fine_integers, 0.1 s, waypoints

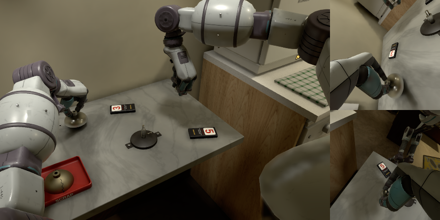R 740 -497 128, 32 -14 -94, -88 33 -34, 10, tips 21 36 153, 23 77 155, 9 55 79. L 989 -206 68, 36 -4 -93, -6 100 -6, 3, tips 21 -43 153, 24 -77 154, 9 -54 81. Camera 243 200 640, 51 -64 -58, -77 -64 2
73979,-49711,12785,-16578,24074,-4379,982,2143,3616,15297,2345,7725,15489,879,5550,7946,98929,-20566,6818,-1020,27696,-729,252,2120,-4287,15256,2420,-7722,15410,908,-5436,8075

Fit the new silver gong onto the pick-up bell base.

73916,-49711,12827,-16576,24071,-4384,0,2204,4344,15164,2444,7009,15298,878,5553,7964,98338,-20759,10618,-1032,27708,-754,0,2246,-5363,14953,2545,-6802,15146,908,-5536,7874
